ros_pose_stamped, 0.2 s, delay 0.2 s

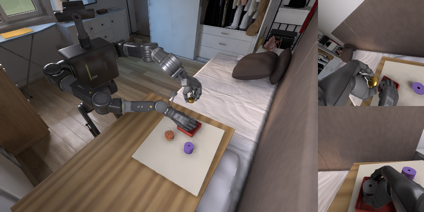R 666 209 53, 17 65 -75, 99 -14 10, 41, tips 15 18 124, 20 74 125, 4 74 126, -13 68 122, -27 70 109. L 678 158 268, 0 -1 -100, -47 -88 1, 26, tips 15 -25 124, 22 -67 125, 4 -66 125, -12 -61 122, -28 -63 109. Base. Camera 995 -364 779, -53 51 -68, 72 70 -4
right_pose: {position: {x: 0.6664, y: 0.2094, z: 0.0527}, orientation: {x: -0.694, y: -0.625, z: -0.297, w: 0.198}}
right_gripper: {position: 0.0410}
right_thumb: {thumb_x: 0.0150, thumb_y: 0.0180, thumb_z: 0.1243}
right_index: {index_x: 0.0202, index_y: 0.0738, index_z: 0.1252}
right_middle: {middle_x: 0.0038, middle_y: 0.0741, middle_z: 0.1258}
right_ring: {ring_x: -0.0126, ring_y: 0.0680, ring_z: 0.1219}
right_little: {little_x: -0.0275, little_y: 0.0698, little_z: 0.1091}
left_pose: {position: {x: 0.6776, y: 0.1585, z: 0.2680}, orientation: {x: 0.970, y: -0.243, z: 0.001, w: 0.003}}
left_gripper: {position: 0.0257}
left_thumb: {thumb_x: 0.0155, thumb_y: -0.0255, thumb_z: 0.1243}
left_index: {index_x: 0.0218, index_y: -0.0665, index_z: 0.1255}
left_middle: {middle_x: 0.0036, middle_y: -0.0658, middle_z: 0.1247}
left_ring: {ring_x: -0.0124, ring_y: -0.0610, ring_z: 0.1218}
left_little: {little_x: -0.0280, little_y: -0.0631, little_z: 0.1092}
base: {forward: 0.0000, left: 0.0000, turn_left: 0.000}

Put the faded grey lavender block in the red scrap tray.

right_pose: {position: {x: 0.6664, y: 0.2091, z: 0.0524}, orientation: {x: -0.694, y: -0.625, z: -0.297, w: 0.197}}
right_gripper: {position: 0.0452}
right_thumb: {thumb_x: 0.0149, thumb_y: 0.0157, thumb_z: 0.1245}
right_index: {index_x: 0.0204, index_y: 0.0766, index_z: 0.1254}
right_middle: {middle_x: 0.0037, middle_y: 0.0768, middle_z: 0.1259}
right_ring: {ring_x: -0.0126, ring_y: 0.0711, ring_z: 0.1219}
right_little: {little_x: -0.0275, little_y: 0.0730, little_z: 0.1091}
left_pose: {position: {x: 0.6776, y: 0.1584, z: 0.2682}, orientation: {x: 0.970, y: -0.243, z: 0.000, w: 0.003}}
left_gripper: {position: 0.0111}
left_thumb: {thumb_x: 0.0169, thumb_y: -0.0434, thumb_z: 0.1194}
left_index: {index_x: 0.0201, index_y: -0.0539, index_z: 0.1217}
left_middle: {middle_x: 0.0046, middle_y: -0.0611, middle_z: 0.1238}
left_ring: {ring_x: -0.0124, ring_y: -0.0609, ring_z: 0.1218}
left_little: {little_x: -0.0279, little_y: -0.0630, little_z: 0.1092}
